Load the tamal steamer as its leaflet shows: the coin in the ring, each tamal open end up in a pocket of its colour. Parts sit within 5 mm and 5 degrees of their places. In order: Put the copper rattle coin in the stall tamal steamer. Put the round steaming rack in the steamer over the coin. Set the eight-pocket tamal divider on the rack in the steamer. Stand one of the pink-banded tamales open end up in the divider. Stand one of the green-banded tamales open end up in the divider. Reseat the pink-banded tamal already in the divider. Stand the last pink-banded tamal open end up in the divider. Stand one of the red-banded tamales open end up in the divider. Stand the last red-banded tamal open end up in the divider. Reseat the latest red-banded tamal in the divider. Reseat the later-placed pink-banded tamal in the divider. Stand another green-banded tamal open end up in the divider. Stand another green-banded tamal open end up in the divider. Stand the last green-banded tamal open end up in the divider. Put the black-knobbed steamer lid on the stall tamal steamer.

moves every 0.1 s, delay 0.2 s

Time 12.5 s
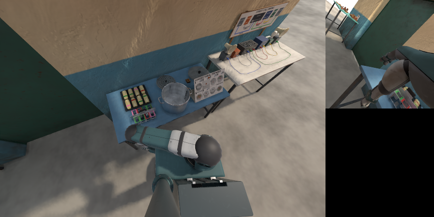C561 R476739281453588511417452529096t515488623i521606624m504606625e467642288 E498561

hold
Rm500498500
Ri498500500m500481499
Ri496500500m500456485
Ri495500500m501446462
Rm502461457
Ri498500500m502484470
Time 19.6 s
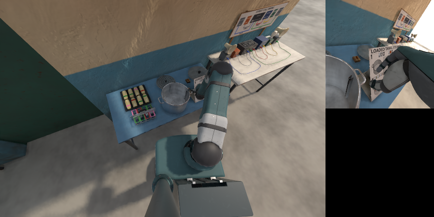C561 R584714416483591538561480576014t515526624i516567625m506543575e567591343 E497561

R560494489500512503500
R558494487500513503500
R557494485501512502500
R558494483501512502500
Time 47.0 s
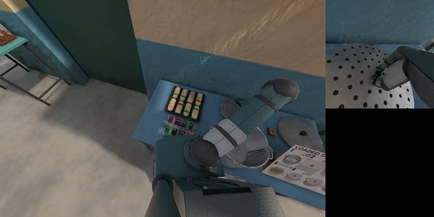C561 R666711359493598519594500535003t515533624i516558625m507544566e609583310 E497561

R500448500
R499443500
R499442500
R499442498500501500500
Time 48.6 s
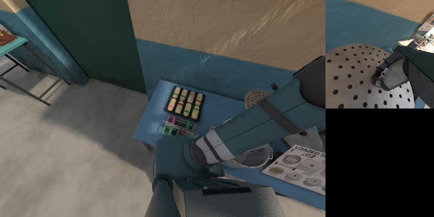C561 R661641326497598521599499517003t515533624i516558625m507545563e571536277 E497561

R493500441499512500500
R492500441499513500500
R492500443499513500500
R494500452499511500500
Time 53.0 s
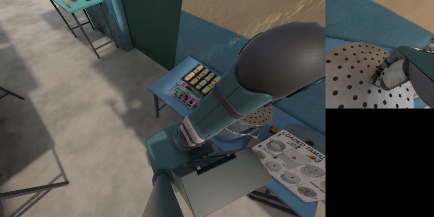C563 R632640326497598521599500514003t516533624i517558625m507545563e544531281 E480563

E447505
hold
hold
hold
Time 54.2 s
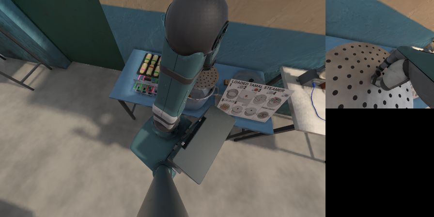C566 R567645379487598516578500562003t516533624i517558625m507545563e517531299 E449566

R499526500
R499526500
R500526500
R500526500
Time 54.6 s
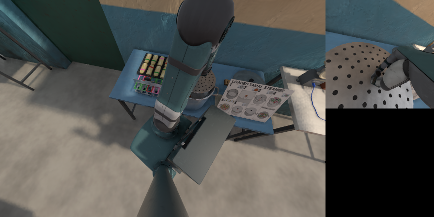C566 R567656379487598516578500562003t516533624i517558625m507545563e523534307 E449566

R500526500
R500526500
R500525499
R500526499
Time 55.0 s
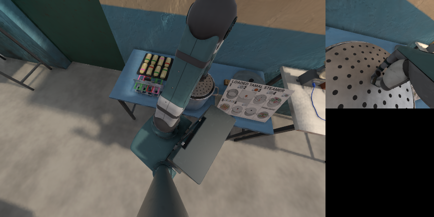C566 R567666379487598516578500562003t516533624i517558625m507545563e529538316 E449566

R500527500
R500531500
R500536500i501486495
R500541499
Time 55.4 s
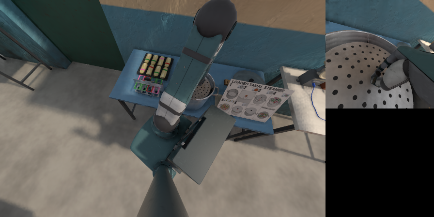C566 R567680379487598516578500562003t516533624i517558625m507545563e536544325 E449566

R500543500
R500541500
R500536500
R500527499
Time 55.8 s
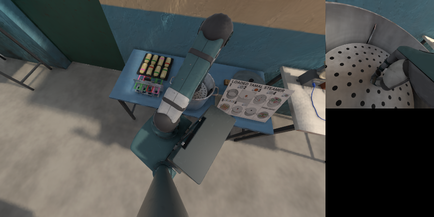C566 R567697379487598516578500562003t517533624i516558625m507545563e544557337 E449566

R500518499
R500512499
R500509499
R500505500
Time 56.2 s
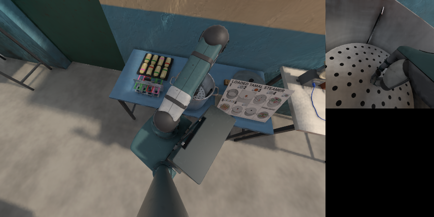C566 R567708379487598516578500562003t517533624i516558625m507545563e549569344 E449566

R500501500
hold
hold
R500500500t500511496i502489496
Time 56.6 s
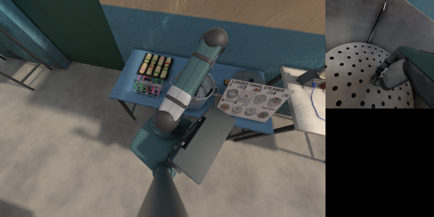C566 R567710379487598516578500562003t517533624i516558625m507545563e550571346 E449566

Rt500504499i501496499
Rt500499500i500501500
Rt500497500i499503500
Rt500495500i499505500
Rt499492500i499510500m500499505
Rt499495500i500508500m500499504
Ri500504500m500499508
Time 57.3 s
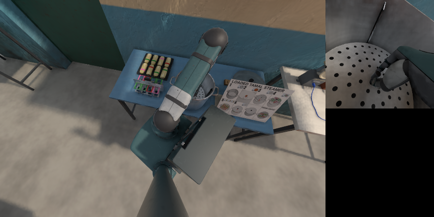C566 R567710379487598516578500562008t516530624i515561625m507545563e550571346 E449566

hold
Rm500501504
Rm500500502
Rm499500502
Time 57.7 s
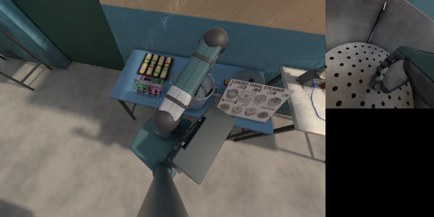C566 R567710379487598516578500562016t516525624i515569626m507543570e550571346 E449566

hold
Rm500500502
hold
R499498500
R499489500500499500500
R499479500
R499469500
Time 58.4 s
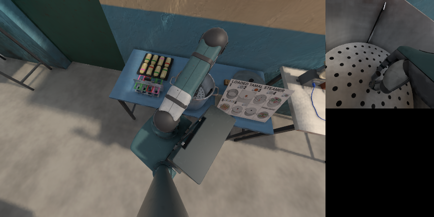C566 R567710379487598516578500562016t516524624i515569626m506543574e550571346 E449566

R499462500
R499455500
R500450500
R500447500
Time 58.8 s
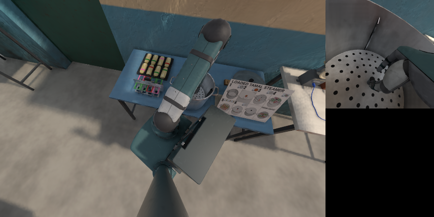C566 R566700379487598516578500563016t516524624i515569626m507543574e546560339 E449566

R500447500
R499448500
R499450501
R500458501
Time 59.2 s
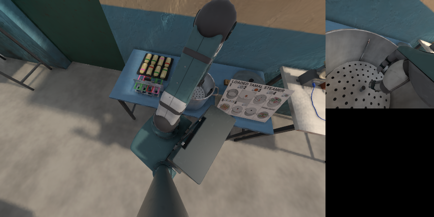C566 R566676379487598516578500563016t516524624i515569626m507543574e535544324 E449566

R500470500
R500484500
R500494501
hold
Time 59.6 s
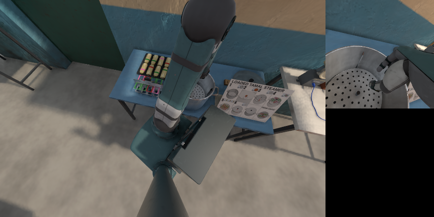C566 R566659379487598516578500563016t516524624i515569626m507543574e525535311 E449566

hold
hold
Rt499496501i500505501m499500504
Rt499485502i500517502m499504520
Rt500474501i503527501m498525542
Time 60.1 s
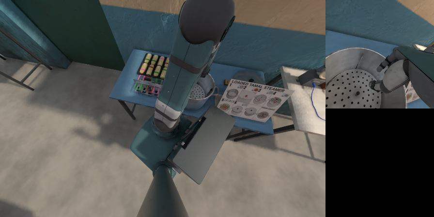C566 R566658379487598516578500563016t516524624i515569626m507543574e524534309 E449566

Rt500471498i503528497m497548543
Rt501478497i506519497m499556527
Rm500538508
Rt500495499m501519501
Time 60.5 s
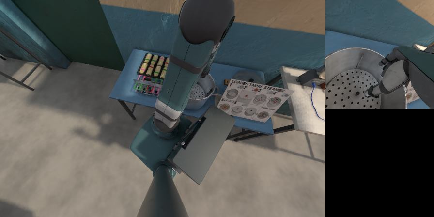C566 R566658379487598516578500563067t515500626i517597627m504566617e524534309 E449566

Rm500506499
R498500501500499500500t500505501i500493501m500494499
R488502508501497500500t500512501i500484501m500489499
R476504516502495501500t500515501i500485501m500488500
